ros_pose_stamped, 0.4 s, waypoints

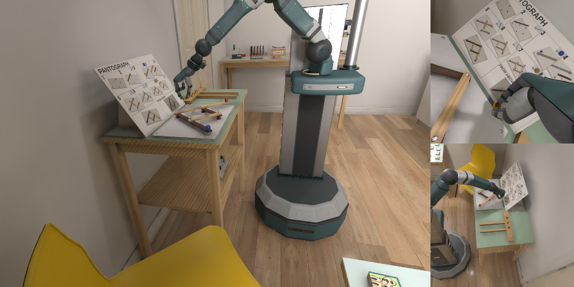R 268 -603 880, 0 0 -100, 31 -95 -1, 5, tips 16 33 124, 16 60 125, 6 45 63. Base. Camera 1284 -164 1174, -85 -25 -46, -25 97 -7
pose: {position: {x: 0.2681, y: -0.6030, z: 0.8796}, orientation: {x: -0.988, y: -0.156, z: 0.002, w: 0.003}}
gripper: {position: 0.0047}
thumb: {thumb_x: 0.0159, thumb_y: 0.0325, thumb_z: 0.1241}
index: {index_x: 0.0156, index_y: 0.0596, index_z: 0.1254}
middle: {middle_x: 0.0065, middle_y: 0.0449, middle_z: 0.0627}
base: {forward: 0.0000, left: 0.0000, turn_left: 0.000}

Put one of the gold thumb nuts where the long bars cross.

pose: {position: {x: 0.3593, y: -0.6021, z: 0.8784}, orientation: {x: -0.976, y: -0.218, z: 0.002, w: 0.000}}
gripper: {position: 0.0000}
thumb: {thumb_x: 0.0164, thumb_y: 0.0424, thumb_z: 0.1212}
index: {index_x: 0.0177, index_y: 0.0498, index_z: 0.1219}
middle: {middle_x: 0.0065, middle_y: 0.0449, middle_z: 0.0626}
base: {forward: 0.0001, left: 0.0000, turn_left: 0.000}
